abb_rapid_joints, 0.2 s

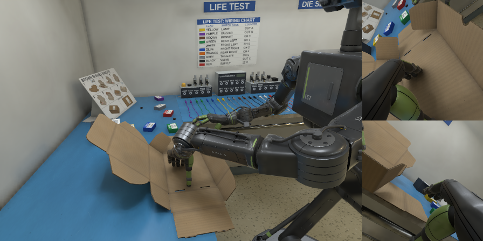R joints -13 43 -18 128 -33 -37 68, 454 -236 932, 70 4 -72, 72 4 70, 96, tips 15 -12 123, 21 104 125, 4 106 125, -12 107 122, -28 104 102. L joints 75 25 -84 68 104 -55 -49, 559 40 916, 3 -2 -100, -15 99 -2, 96, tips 16 9 123, 21 -106 124, 4 -106 125, -13 -107 121, -28 -103 103. Torso joints 463. Base. Camera 589 655 1365, -4 -93 -38, -100 6 -4
T_ROB_R: MoveAbsJ [-13.3,42.5,-18.2,127.7,-32.8,-36.6,67.5], vmax, fine, tool0;
T_ROB_R: g_MoveTo 96.0;
T_ROB_R: Set_thumb [15.0,-12.3,123.0];
T_ROB_R: Set_index [21.0,104.3,124.7];
T_ROB_R: Set_middle [3.7,105.9,125.2];
T_ROB_R: Set_ring [-12.3,106.8,121.8];
T_ROB_R: Set_little [-28.3,104.2,102.3];
T_ROB_L: MoveAbsJ [74.7,24.7,-84.5,67.6,104.4,-54.6,-48.7], vmax, fine, tool0;
T_ROB_L: g_MoveTo 96.0;
T_ROB_L: Set_thumb [16.0,9.1,122.9];
T_ROB_L: Set_index [21.3,-105.9,124.2];
T_ROB_L: Set_middle [3.8,-105.9,125.3];
T_ROB_L: Set_ring [-13.0,-107.4,121.2];
T_ROB_L: Set_little [-27.7,-103.1,102.9];
Set_torso [462.9];
Set_base [0.0,0.0,0.0];

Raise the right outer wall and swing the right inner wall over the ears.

T_ROB_R: MoveAbsJ [-25.4,31.9,-7.7,123.0,-51.3,-20.1,76.9], vmax, fine, tool0;
T_ROB_R: Set_thumb [14.8,-11.6,123.1];
T_ROB_R: Set_index [21.2,105.6,124.4];
T_ROB_R: Set_middle [3.8,106.0,125.2];
T_ROB_R: Set_ring [-12.4,106.3,121.8];
T_ROB_R: Set_little [-27.7,104.3,101.8];
T_ROB_L: MoveAbsJ [74.6,23.9,-85.8,66.5,103.4,-55.3,-47.8], vmax, fine, tool0;
T_ROB_L: g_MoveTo 95.8;
T_ROB_L: Set_thumb [16.7,7.4,123.8];
T_ROB_L: Set_index [21.5,-106.3,124.0];
T_ROB_L: Set_middle [3.8,-99.8,128.0];
T_ROB_L: Set_ring [-13.0,-107.2,121.3];
T_ROB_L: Set_little [-28.0,-104.6,102.5];
Set_base [-0.1,0.0,0.0];
